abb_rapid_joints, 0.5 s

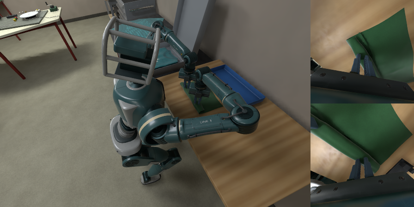R joints 110 27 -97 116 107 -86 39, 353 -57 35, 0 -1 -100, 75 -67 1, 12. L joints 123 31 -112 117 -65 75 -55, 362 90 35, -1 0 -100, 73 -68 -1, 12. Torso joints 246. Base. Camera -44 -518 710, 18 62 -76, 93 -36 -7
T_ROB_R: MoveAbsJ [109.8,27.0,-96.7,115.8,107.1,-85.6,38.8], vmax, fine, tool0;
T_ROB_R: g_MoveTo 11.7;
T_ROB_L: MoveAbsJ [122.7,30.7,-111.7,117.2,-65.4,74.9,-55.0], vmax, fine, tool0;
T_ROB_L: g_MoveTo 11.9;
Set_torso [245.8];
Set_base [0.0,0.0,0.0];

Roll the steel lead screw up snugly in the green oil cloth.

T_ROB_R: MoveAbsJ [111.5,26.8,-96.5,122.9,108.4,-83.6,45.5], vmax, fine, tool0;
T_ROB_R: g_MoveTo 11.6;
T_ROB_L: MoveAbsJ [125.5,32.0,-111.7,125.0,-64.7,72.8,-49.5], vmax, fine, tool0;
Set_base [0.1,0.0,0.0];
